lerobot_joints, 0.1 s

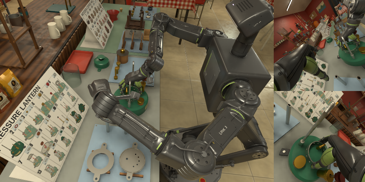R joints 99 18 -104 111 56 -80 99, 467 3 96, 1 0 -100, 100 1 1, 87, tips 15 -3 125, 24 99 126, 6 98 125, -11 43 56, -22 42 51. L joints 92 53 -78 80 129 -59 -47, 563 191 246, 14 -34 -93, -37 85 -37, 71, tips 15 12 123, 15 -105 124, 6 -44 74, -10 -40 66, -21 -39 59. Torso joints 342. Base. Camera 408 705 808, 3 -71 -71, -99 -9 5
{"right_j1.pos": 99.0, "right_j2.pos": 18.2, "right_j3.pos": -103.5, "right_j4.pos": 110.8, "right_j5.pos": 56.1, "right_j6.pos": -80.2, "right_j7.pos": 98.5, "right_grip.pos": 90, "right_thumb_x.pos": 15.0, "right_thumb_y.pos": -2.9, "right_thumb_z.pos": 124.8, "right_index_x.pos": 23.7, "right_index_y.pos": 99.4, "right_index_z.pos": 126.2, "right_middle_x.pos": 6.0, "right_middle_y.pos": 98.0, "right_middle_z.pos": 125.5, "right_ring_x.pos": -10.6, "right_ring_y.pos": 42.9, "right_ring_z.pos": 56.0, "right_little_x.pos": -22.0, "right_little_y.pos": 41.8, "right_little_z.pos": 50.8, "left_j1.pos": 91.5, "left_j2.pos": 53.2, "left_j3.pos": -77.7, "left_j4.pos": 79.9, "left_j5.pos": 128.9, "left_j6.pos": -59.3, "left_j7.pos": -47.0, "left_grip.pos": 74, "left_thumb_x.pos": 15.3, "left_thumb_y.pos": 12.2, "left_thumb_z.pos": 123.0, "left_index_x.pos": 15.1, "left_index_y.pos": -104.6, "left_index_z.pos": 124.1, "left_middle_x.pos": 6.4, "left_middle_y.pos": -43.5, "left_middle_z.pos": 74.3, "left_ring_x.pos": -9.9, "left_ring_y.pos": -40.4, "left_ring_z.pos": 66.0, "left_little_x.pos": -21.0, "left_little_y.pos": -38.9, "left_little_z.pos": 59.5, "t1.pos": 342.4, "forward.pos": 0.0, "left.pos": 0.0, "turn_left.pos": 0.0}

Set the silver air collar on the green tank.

{"right_j1.pos": 99.0, "right_j2.pos": 18.2, "right_j3.pos": -103.6, "right_j4.pos": 110.8, "right_j5.pos": 56.0, "right_j6.pos": -80.1, "right_j7.pos": 98.6, "right_grip.pos": 92, "right_thumb_x.pos": 15.0, "right_thumb_y.pos": -4.9, "right_thumb_z.pos": 124.8, "right_index_x.pos": 23.7, "right_index_y.pos": 101.4, "right_index_z.pos": 125.7, "right_middle_x.pos": 6.0, "right_middle_y.pos": 100.1, "right_middle_z.pos": 125.5, "right_ring_x.pos": -9.9, "right_ring_y.pos": 42.4, "right_ring_z.pos": 55.8, "right_little_x.pos": -21.5, "right_little_y.pos": 41.8, "right_little_z.pos": 50.7, "left_j1.pos": 91.5, "left_j2.pos": 53.2, "left_j3.pos": -77.7, "left_j4.pos": 79.9, "left_j5.pos": 128.9, "left_j6.pos": -59.3, "left_j7.pos": -47.0, "left_grip.pos": 74, "left_thumb_x.pos": 15.3, "left_thumb_y.pos": 12.3, "left_thumb_z.pos": 123.0, "left_index_x.pos": 15.1, "left_index_y.pos": -106.1, "left_index_z.pos": 124.3, "left_middle_x.pos": 6.5, "left_middle_y.pos": -43.7, "left_middle_z.pos": 73.8, "left_ring_x.pos": -9.9, "left_ring_y.pos": -40.4, "left_ring_z.pos": 66.0, "left_little_x.pos": -21.6, "left_little_y.pos": -38.8, "left_little_z.pos": 59.5, "t1.pos": 342.4, "forward.pos": 0.0, "left.pos": -0.1, "turn_left.pos": 0.0}
